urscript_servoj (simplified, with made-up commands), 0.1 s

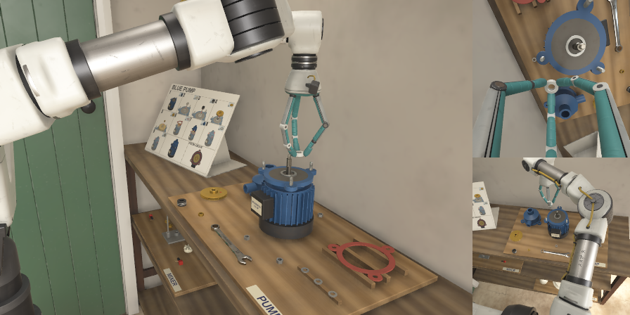R joints 112 10 -103 70 109 -87 -76, 693 1 183, 1 0 -100, -68 73 -1, 21, tips 0 -16 199, 14 9 199, -16 9 199. Torso joints 303. Camera 176 -742 460, 40 86 -31, 91 -42 1
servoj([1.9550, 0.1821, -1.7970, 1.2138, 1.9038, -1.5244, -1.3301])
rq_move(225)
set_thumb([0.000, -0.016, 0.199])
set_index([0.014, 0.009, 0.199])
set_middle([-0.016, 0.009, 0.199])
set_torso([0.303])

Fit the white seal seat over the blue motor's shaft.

servoj([2.0569, 0.3135, -1.8007, 1.4180, 1.9686, -1.5446, -1.2642])
rq_move(247)
set_thumb([0.000, -0.003, 0.195])
set_index([-0.005, 0.000, 0.192])
set_middle([0.005, -0.003, 0.191])
set_torso([0.302])
